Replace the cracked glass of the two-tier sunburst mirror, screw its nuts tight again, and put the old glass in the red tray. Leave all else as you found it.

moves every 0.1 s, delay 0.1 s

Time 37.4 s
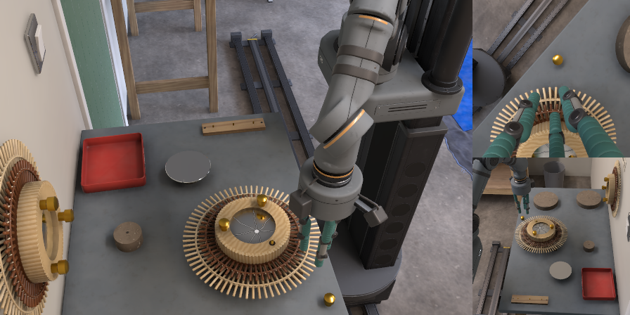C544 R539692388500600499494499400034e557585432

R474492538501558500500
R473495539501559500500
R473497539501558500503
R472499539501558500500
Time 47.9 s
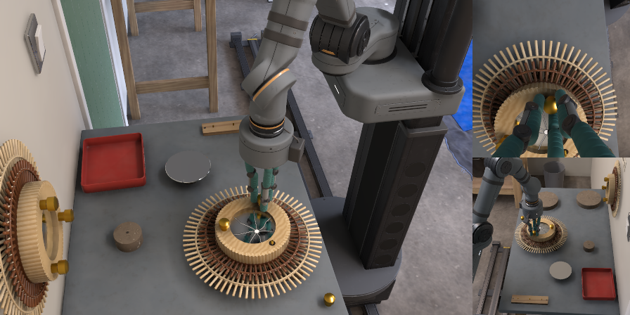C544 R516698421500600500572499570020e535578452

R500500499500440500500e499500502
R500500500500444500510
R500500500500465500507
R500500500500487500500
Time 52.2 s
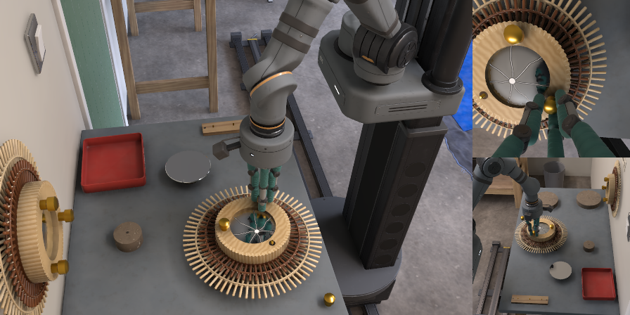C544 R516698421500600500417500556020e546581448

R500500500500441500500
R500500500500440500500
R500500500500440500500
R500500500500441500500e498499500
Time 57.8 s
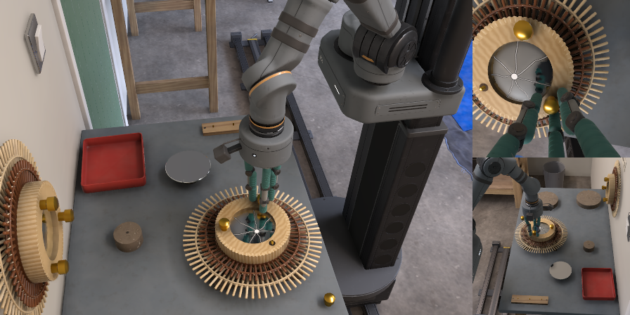C544 R516698421500600500411500545028e546581448

R500500500500502500500
hold
hold
R500500500500499500491
hold
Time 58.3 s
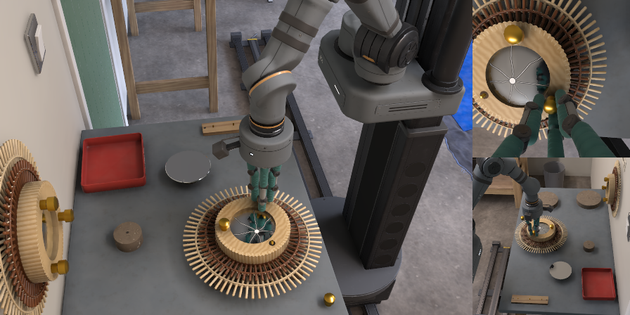C544 R516698421500600500417500556020e546581448

hold
hold
hold
R500500500500476501500
R500500500500451501500
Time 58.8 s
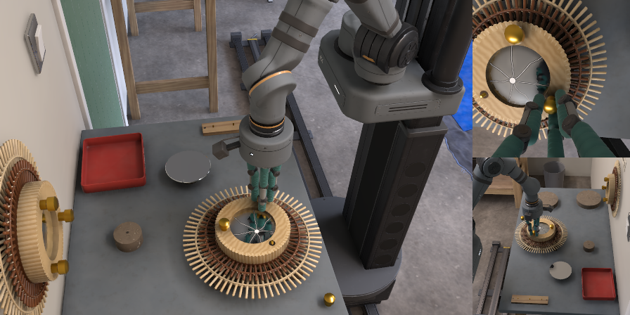C544 R516698421500600500417500555020e546581448

R500500500500441500500
R500500500500440500500
R500500500500440500500
R500500500500440500500
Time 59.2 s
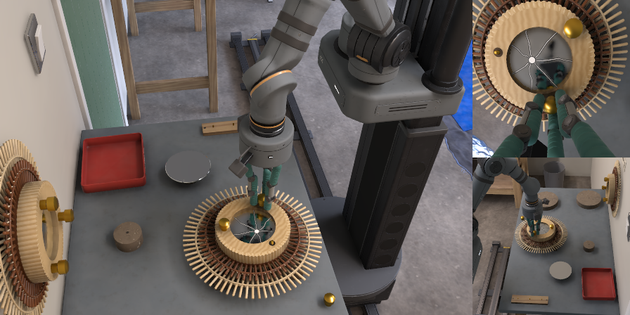C544 R516698421500600500400500490020e545580449

R500500500500441500500
R500500500500440500500
R500500500500440500500
R500500500500439500500e499499500
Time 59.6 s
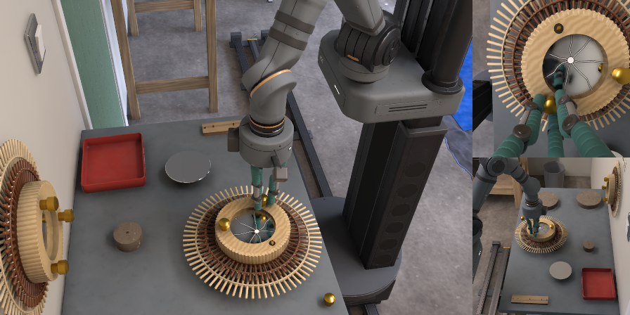C544 R516698421500600500455500411020e542579449

R500500500500440501500
R500500500500440501500
R500500500500441500500
R500500500500440500500
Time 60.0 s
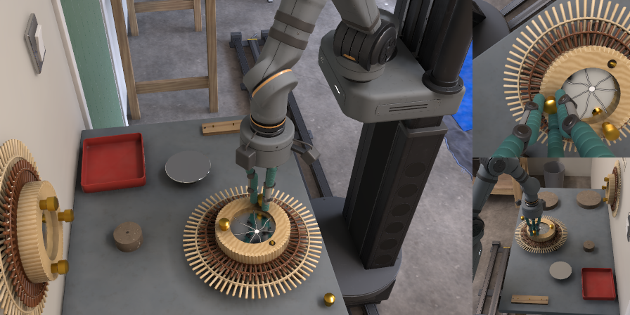C544 R516698421500600500542500409020e541578450

R500500500500440500500
R500500500501440500500
R500500500500439500500
R500500500500440500500
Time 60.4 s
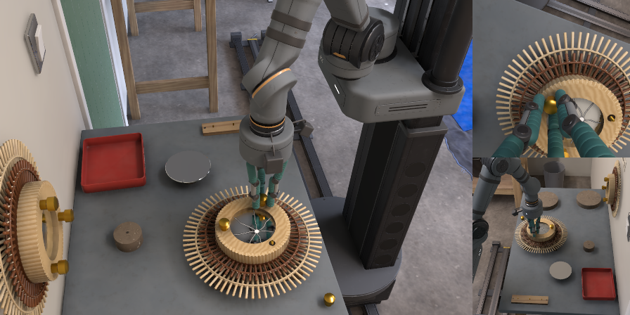C544 R516698421500600500597500477020e538578451

R500500500500440500500
R500500500500441500500
R500500500500441501500
R500500500500440500500
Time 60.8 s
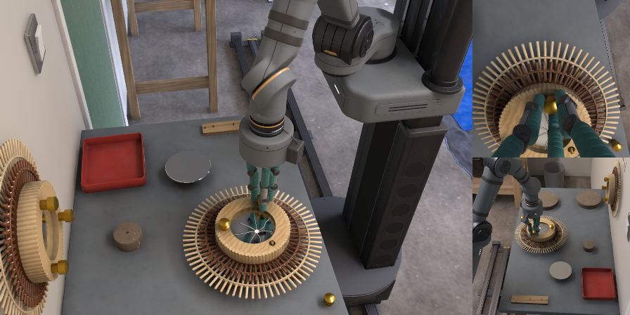C544 R516697421500600500579500561020e536577452

R500500500500439500500
R500500500500444501510
R500500500500465501507
R500500500500487500500
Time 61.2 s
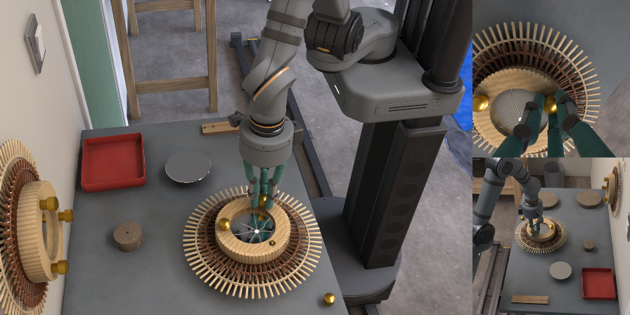C544 R516697421500600500504500600020e534578454

hold
hold
hold
R500500500500525500500
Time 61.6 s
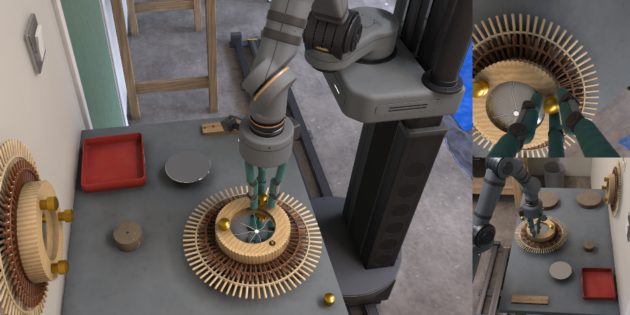C544 R516697421500600500492500600027e534578454

R500500500500550500500
R500500499500559500500
R500500499500560500500e507500495
R500500500500560500500
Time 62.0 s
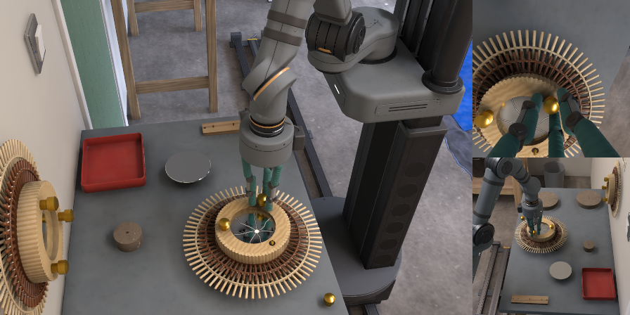C544 R516697421500600500548500587027e535578453

R500500500500560500500
R500500500500560500500
R500500500500560500500
R500500500500560500500
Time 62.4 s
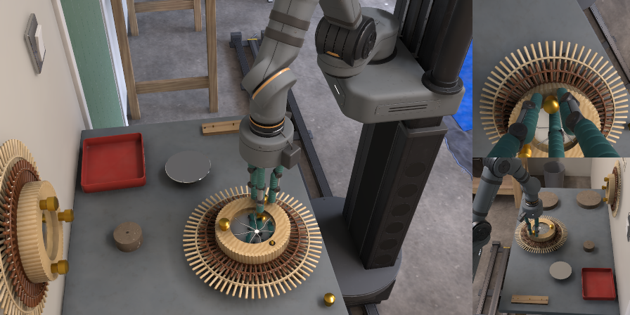C544 R516697421500600500599500517027e537578452

R500500500500560500500
R500500500500560500500
R500500500500560500500
R500500500500559500500
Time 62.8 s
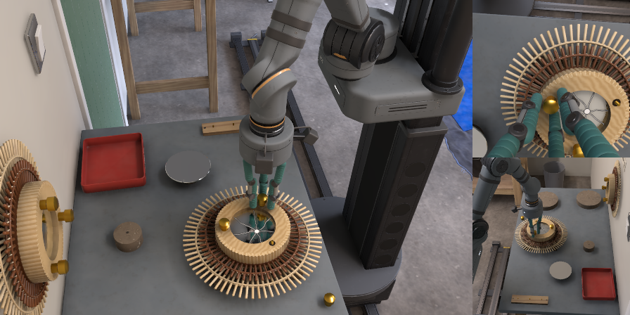C544 R516697421500600500574500433027e539578451

R500500501500559500500
R500500501500560500500
R500500500500560500500
R500500499500560500500
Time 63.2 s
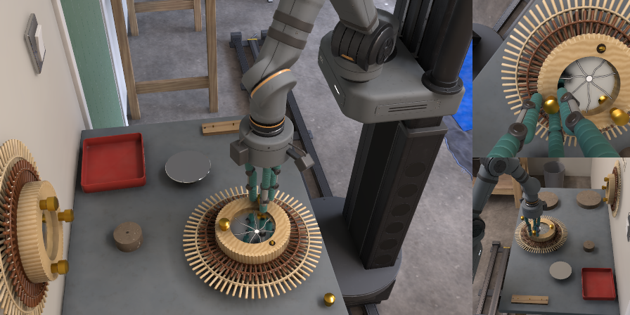C544 R516698421500600500494500400027e541578450

R500500500500560500500
R500500500500560500500
R500500500500560500500e509504498
R500500500500560500500
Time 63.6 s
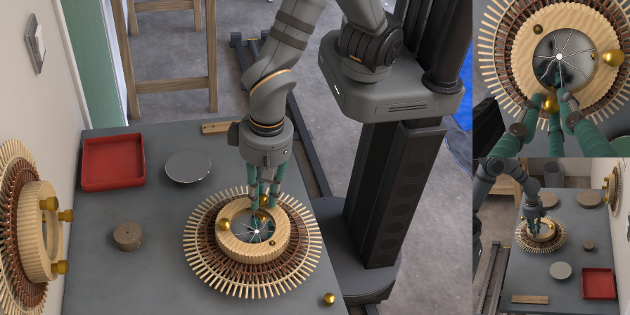C544 R516697421500600500418500442027e543579449

R500499500501560500500
R500500500501559500500
R500500500500555501487
R500500500500535501500
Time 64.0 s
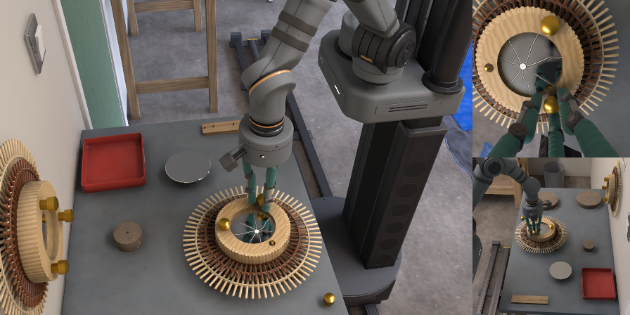C544 R516697421501600500404501527027e546581448

R500500500500512500500
hold
R500500500500500500500
R500500500500500500491
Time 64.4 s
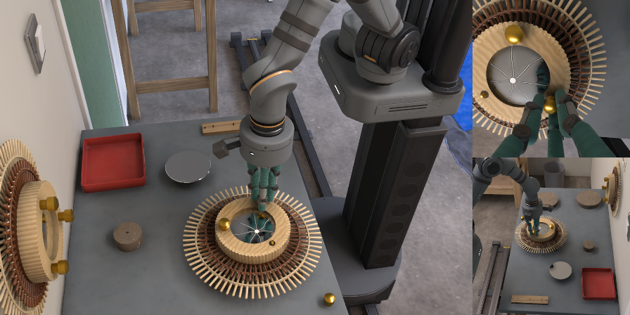C544 R516697421500600500417500556020e547581449

hold
hold
R500500500500475500500
R500500500500450500500
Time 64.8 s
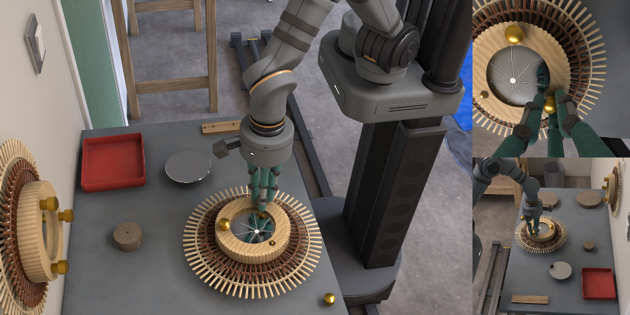C544 R516697421500600500417500556020e547581449

R500500500500441500500
R500500500500440500500
R500500500500440500500
R500500500500440501500
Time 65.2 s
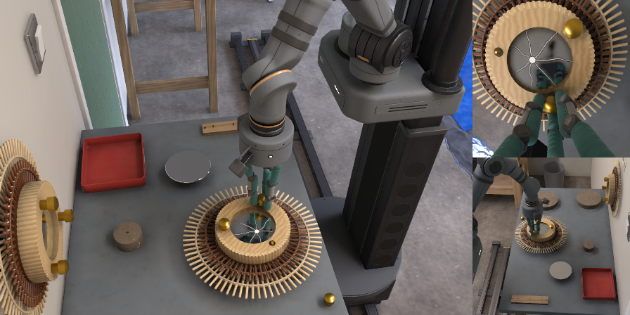C544 R516697421500600500402500479020e545580449

R500500500500440501500
R500500500500440500500
R500500500500440500500
R500500500500440500500
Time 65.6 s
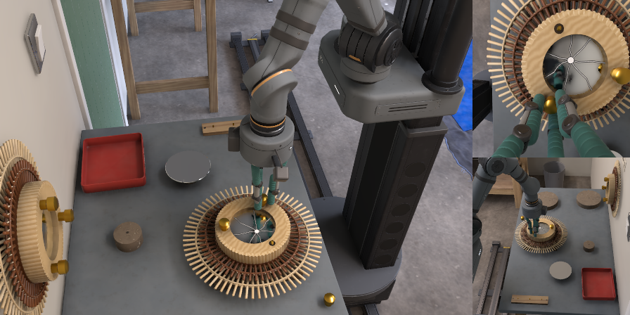C544 R516697421500600500456500410020e543579449

R500500500500440500500
R500500500500440500500
R500500500500441500500
R500500500500440500500
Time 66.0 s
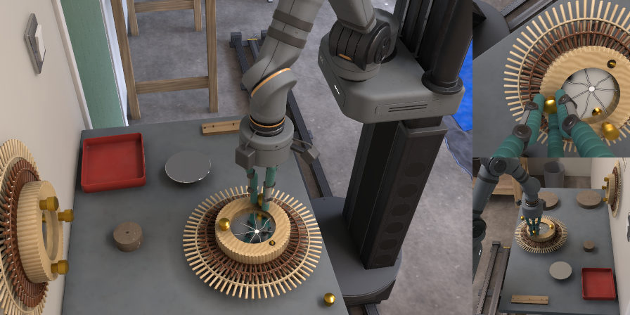C544 R516697421500600500542500409020e540578450

R500500500500439500500
R500500500500440501500e498500500
R500500500500440501500
R500500500500441500500
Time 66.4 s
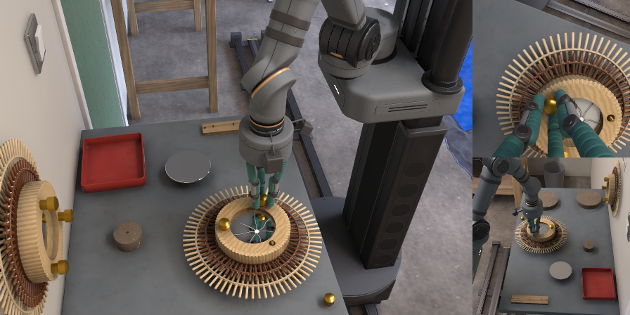C544 R516697421500600500597500477020e538577451

R500500500500440500500
R500500500500439500500
R500500500500440500500
R499500499500440500500
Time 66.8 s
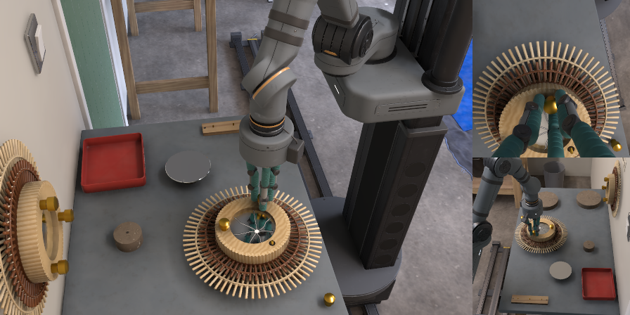C544 R516697421500600500579500561020e536577453

R499500500500441500500
R500499500500445500500
R500497500500465500500
R500494500500487500500
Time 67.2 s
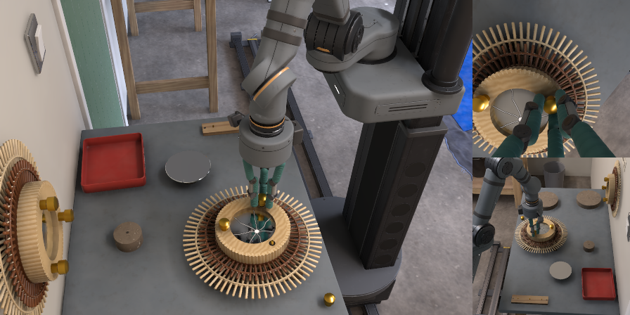C544 R516697421500600500504500600020e534578454

R500495500
R500498500
hold
hold
R497491507500522500500
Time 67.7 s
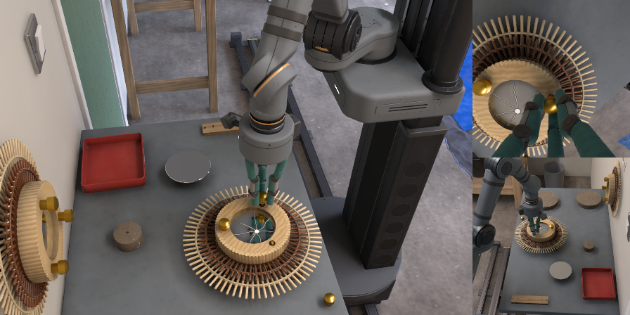C544 R516695421500600500493500600020e534577455

R494484514500545500500e508490515
R491486522500555500500e507490517
R490493526500556500500e503492515
R488498528501556500500
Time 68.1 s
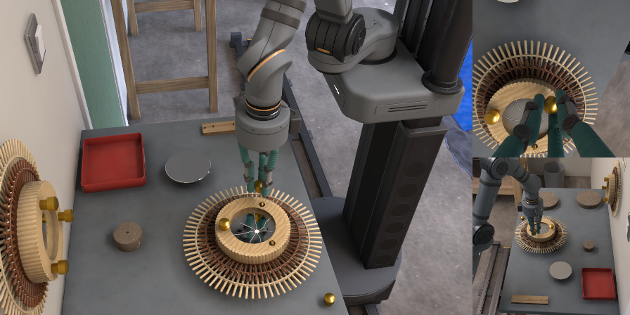C544 R514691427500600500544500590020e537574461

R488501528501556500500
R488504528501557500500
R489506527500557500500
R489510526500556500500
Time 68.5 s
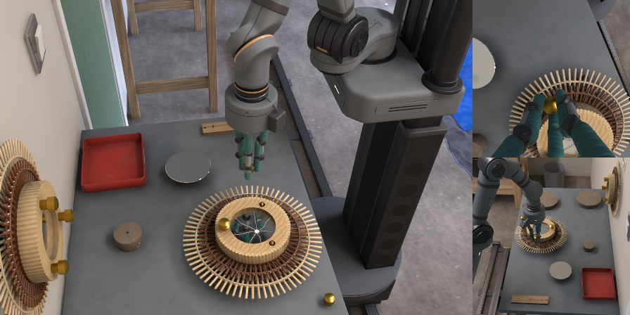C544 R509691439500600500596500526020e536572466

R489514525501556500500
R491518522501556500500
R492521519501554501500
R493528516500544501500
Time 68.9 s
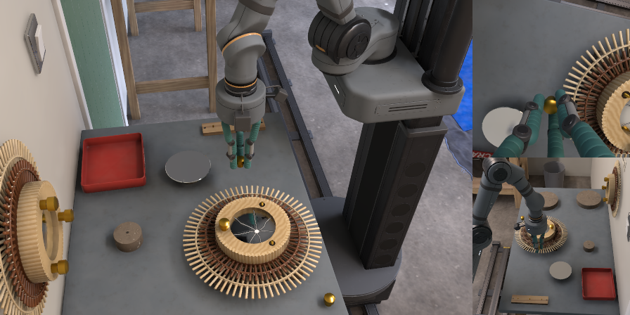C544 R505696449501600500589499454020e530574468

R494535514500532500500
R496538510500517500500
R498535505
R500524501
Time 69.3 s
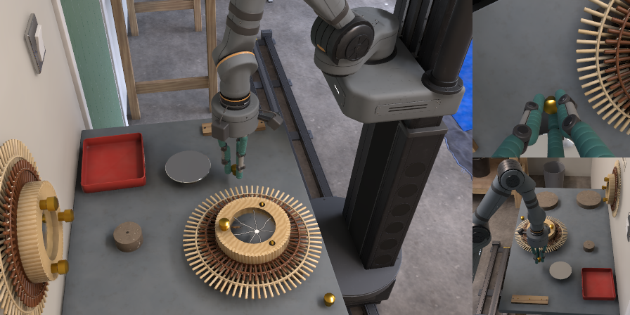C544 R502711456501600500547499412020e518582465

R500512500
R500505500e502505498
Re503502500
hold
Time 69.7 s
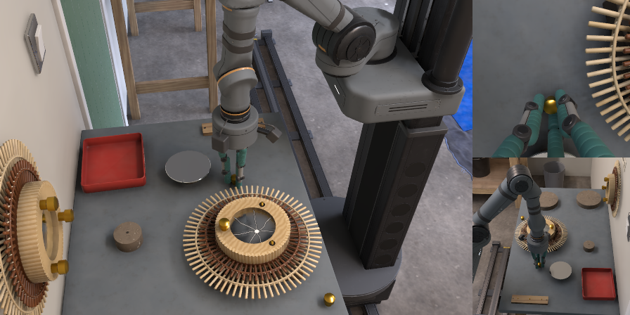C544 R502719456500600500547500412020e514587463

hold
R500500500500500500514
R500500500
hold
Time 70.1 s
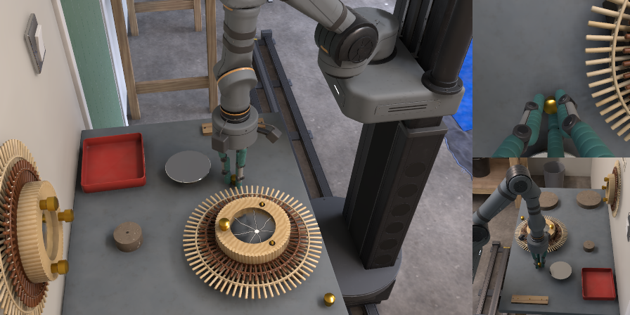C544 R502719456500600500547500412020e514587463

hold
hold
hold
R500498500
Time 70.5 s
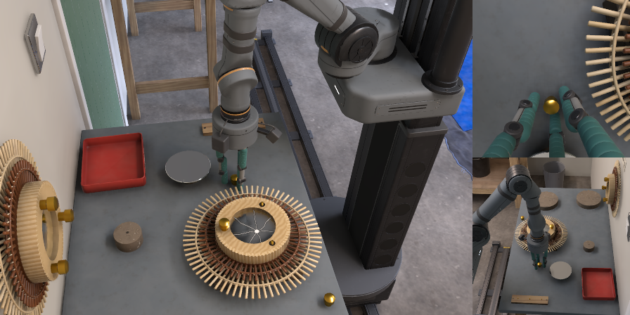C544 R502719456500600500547500412034e514587463

R500490500
R500479500500503500500
R500469498500519500500
R500463494500536500500
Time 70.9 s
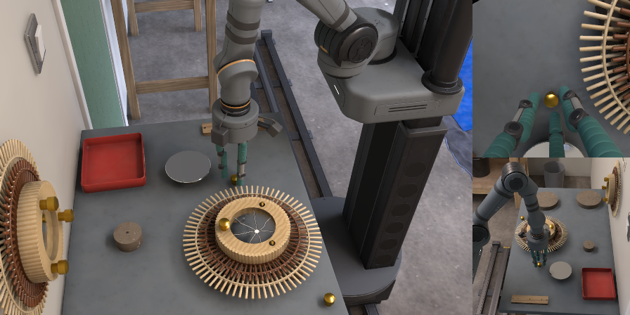C544 R502712456500600500543500410034e517584464

R499461486500546500500
R498463478500550499500
R497469469500551499500
R496475462500552500500
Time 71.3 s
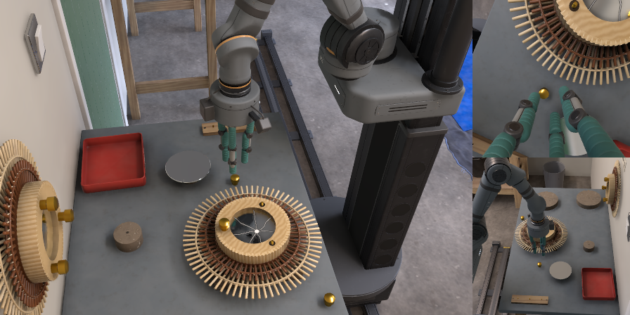C544 R501696449500600499476499403034e531575466

R496482458500552500500
R496488455500552500500
R495493454500551500500
R495496454500550500503
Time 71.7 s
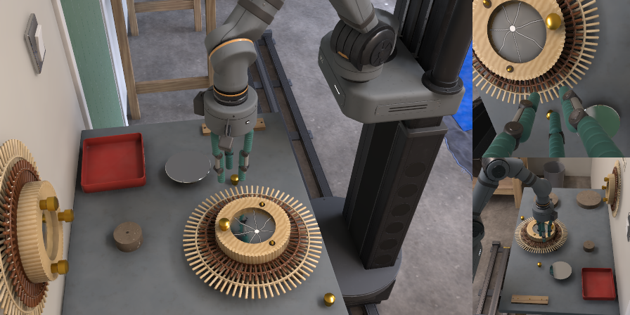C544 R499689431500600500415500447034e536577458

R496499455499550500500
R496500457499547501500
R496501462499536501500
R497501469499522500500
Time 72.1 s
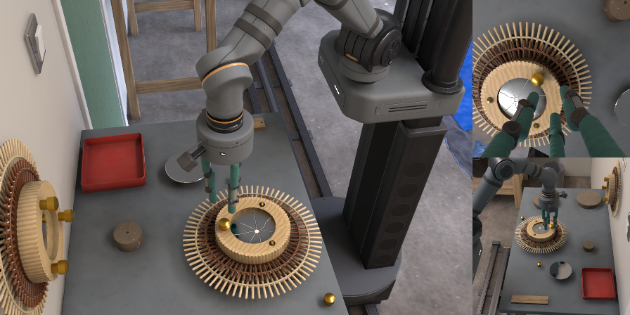C544 R497688412500600501401500515037e535584447

R498503482499510500500
R499504495499503501500
R500503500
hold
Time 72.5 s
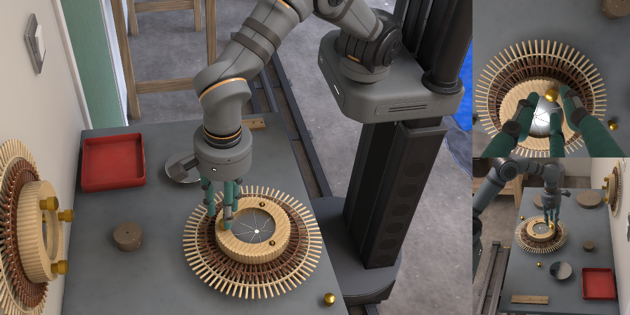C544 R497690405500600500404500529037e534589442

hold
R499509500500515500495
R499518500500528500500
R500521500500526500500
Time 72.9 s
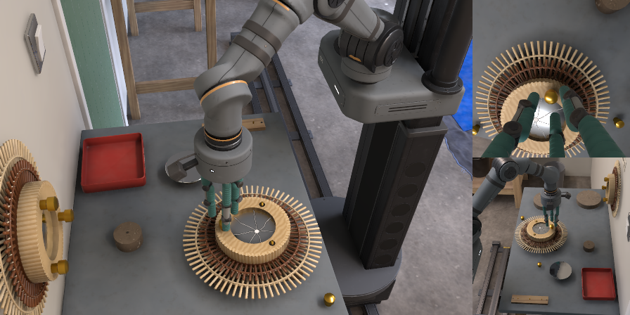C544 R496691405500600500407500536036e534589442

R500517500500516500478
R500510501500508500500
hold
R500500500
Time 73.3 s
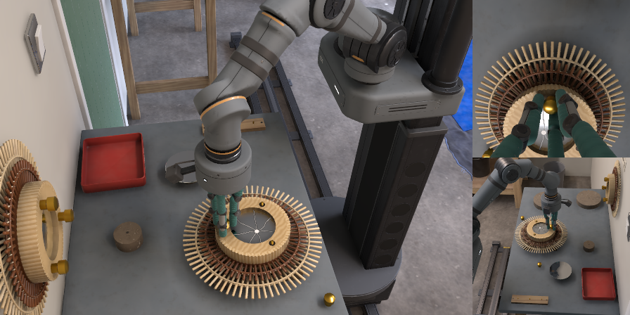C544 R496698405500600500421500561021e533593440

hold
hold
hold
hold
R500500500500475500500
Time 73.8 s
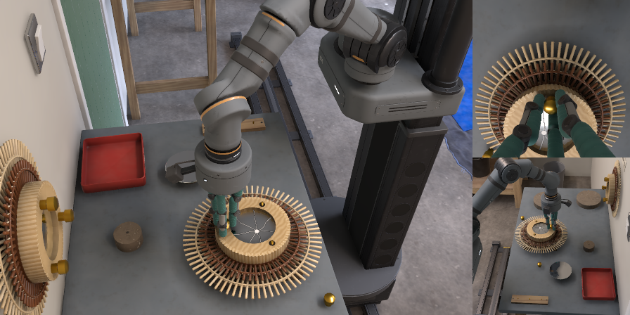C544 R496698405500600500420500561020e533593440

R500500500500450500500
R500500500500440500500
R500500500500440500500
R500500500500440500500
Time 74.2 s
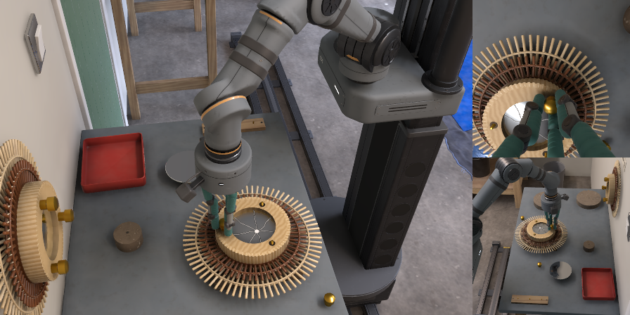C544 R496698405500600500400500496020e531592440

R500500500500439500500
R500500500500440500500
R500500500500440500500
R500500500500440500500
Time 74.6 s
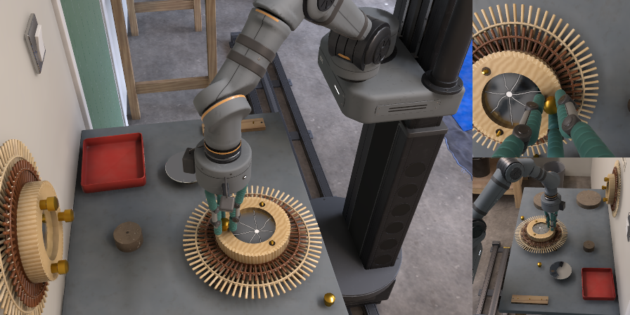C544 R496698405500600500432500426020e529590441

R500500500500440500500
R500500500500441500500e499499501
R500500500500440500500
R500500500500440500500
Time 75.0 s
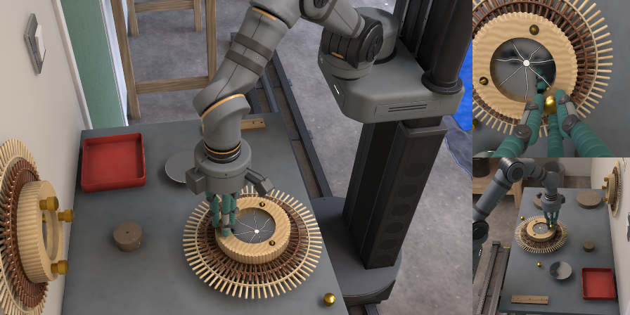C544 R496698405500600500526500404020e528590442

R500500500500440500500
R500500500500440500500
R500500500500440500500
R500500500500441500500
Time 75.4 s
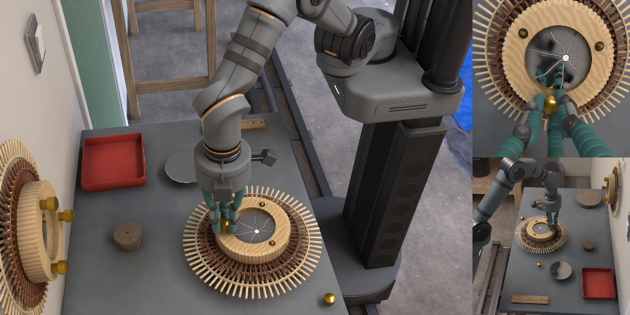C544 R496698405500600500592500460020e526589443

R500500500500440500500
R500500500500440500500
R500500500500440500500
R500500500500440500500
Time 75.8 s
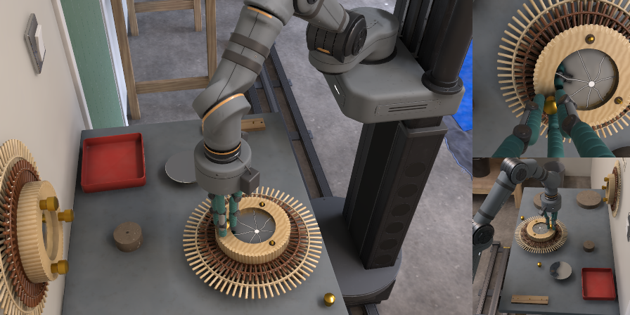C544 R496698405500600500588500547020e524589444

R500500500500440500500
R500500500500440500500
R500500500500445500510
R500500500500465500508
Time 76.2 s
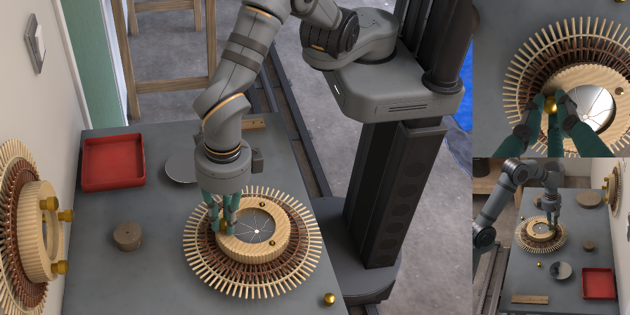C544 R496698405500600500519500598020e522590446

R500500500500487500500
hold
hold
hold
R500500500500525500500
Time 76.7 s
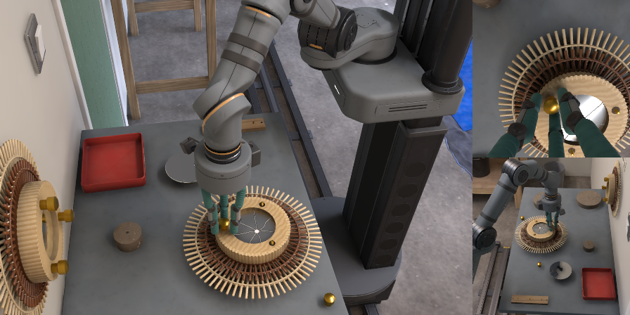C544 R496698405500600500498500600028e522590446

R500500500500550500500
R500500500500559500500e506497495
R500500500500560500500
R501500499500560500500
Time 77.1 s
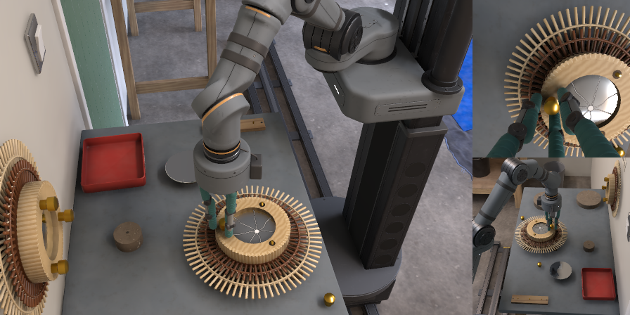C544 R496698406501600500563500578028e523590445

R500500500500560500500
R500500501500560500500
R500500500500560500500
R500500500500560500500
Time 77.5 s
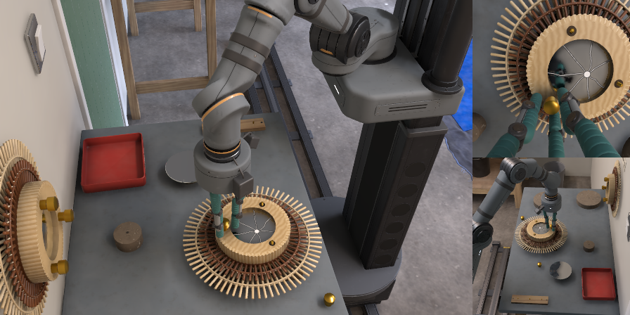C544 R496698406501600500600499499028e525589444

R500500500500560500500
R500500500500560500500
R500500500500560500500
R500500500501560500500
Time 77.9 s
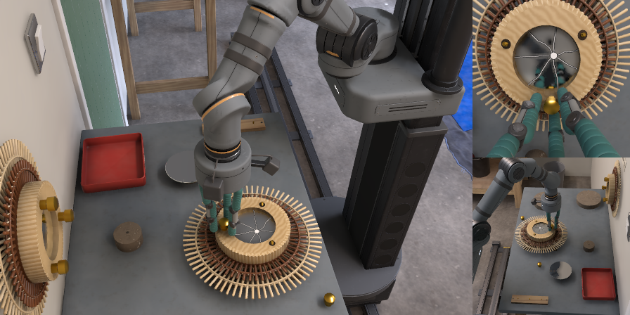C544 R496698405500600499562499422028e526589443

R500500500500560500500
R500500500500560500500
R500500500500560500500
R500500500500560500500
